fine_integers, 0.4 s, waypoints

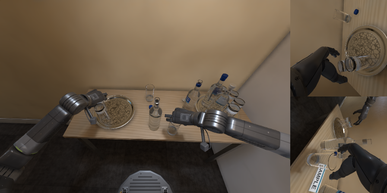R 387 -176 167, 52 -11 -85, 21 98 0, 87, tips 16 -5 125, 24 96 125, 6 98 125, -10 40 66, -22 39 60. L 488 287 192, 38 43 -82, -73 68 1, 84, tips 15 3 124, 24 -97 126, 6 -97 125, -10 -40 66, -21 -39 59. Base. Head 0 47. Camera 75 0 699, 67 0 -74, 0 -100 0
38741,-17567,16669,2691,25750,-766,8673,1559,-475,12477,2368,9609,12524,640,9788,12534,-1002,3993,6609,-2164,3869,5956,48782,28684,19190,-10259,23567,3404,8424,1525,253,12419,2355,-9653,12575,592,-9690,12547,-959,-3986,6594,-2094,-3925,5914,0,0,0,-10,8208

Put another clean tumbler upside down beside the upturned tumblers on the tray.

38611,-17602,12709,2689,25746,-771,7649,1458,64,12472,2368,9039,12519,640,9288,12535,-1008,3992,6613,-2100,3880,5896,48782,28675,19192,-10260,23574,3404,8443,1544,258,12416,2354,-9721,12575,590,-9670,12548,-964,-3976,6589,-2142,-3924,5855,4,-23,-1,1,8204
